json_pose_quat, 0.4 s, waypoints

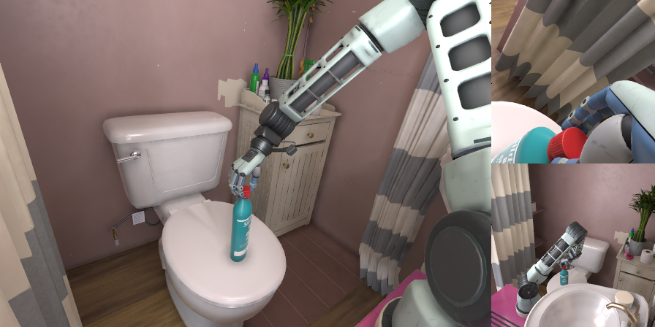R 752 -59 236, -1 -1 -100, -9 100 -1, 25, tips 11 20 104, 18 57 105, 3 60 105, -10 52 102, -23 54 92. Camera 283 314 603, 72 -55 -43, -57 -81 9
{"arm": {"position": [0.752, -0.059, 0.236], "rotation": [0.003, 0.044, -0.999, 0.003], "gripper": 0.025, "thumb": [0.011, 0.020, 0.104], "index": [0.018, 0.057, 0.105], "middle": [0.003, 0.060, 0.105], "ring": [-0.010, 0.052, 0.102], "little": [-0.023, 0.054, 0.092]}}

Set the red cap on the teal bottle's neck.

{"arm": {"position": [0.751, -0.059, 0.233], "rotation": [0.005, -0.213, -0.977, 0.001], "gripper": 0.011, "thumb": [0.012, 0.027, 0.103], "index": [0.018, 0.053, 0.105], "middle": [0.003, 0.058, 0.105], "ring": [-0.010, 0.053, 0.102], "little": [-0.023, 0.055, 0.092]}}
